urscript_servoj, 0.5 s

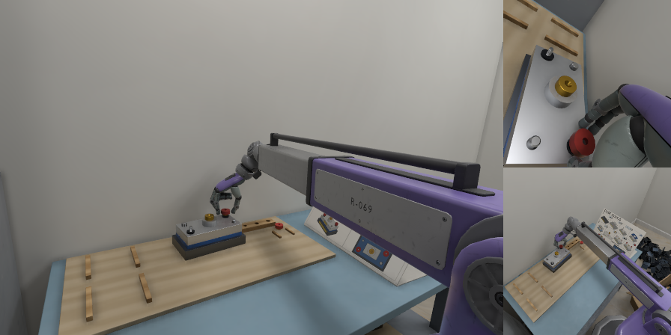R joints -2 87 300 36 -80 -83, 835 136 106, 1 -1 -100, 17 99 -1, 36, tips 15 22 122, 24 73 123, 6 73 123, -9 32 78, -18 32 70. Torso joints 709. Base. Camera -63 308 473, 94 -27 -23, -27 -96 4
servoj([-0.0316, 1.5190, 0.300, 0.6340, -1.4013, -1.4468])
rq_move(156)
set_thumb([0.015, 0.022, 0.122])
set_index([0.024, 0.073, 0.123])
set_middle([0.006, 0.073, 0.123])
set_ring([-0.009, 0.032, 0.078])
set_little([-0.018, 0.032, 0.070])
set_torso([0.709])
set_base([0.000, 0.000, 0.0000])

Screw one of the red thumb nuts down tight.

servoj([-0.0305, 1.5198, 0.324, 0.6493, -1.5274, -1.6022])
set_middle([0.006, 0.074, 0.123])
set_ring([-0.009, 0.032, 0.077])
set_base([0.000, 0.000, -0.0001])
